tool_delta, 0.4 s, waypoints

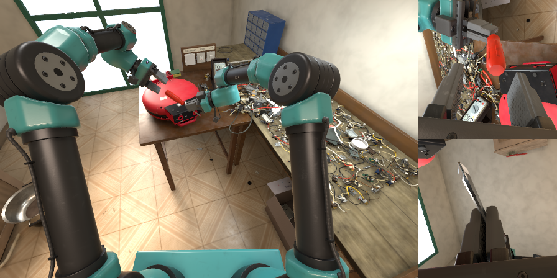R -89 496 638, -92 38 8, -8 0 -100, 3. L -202 392 649, 74 67 -5, -66 75 6, 52. Camera 739, 0 75 66, 100 0 0

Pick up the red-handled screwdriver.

R500500500500500500497 L501502504500500500495
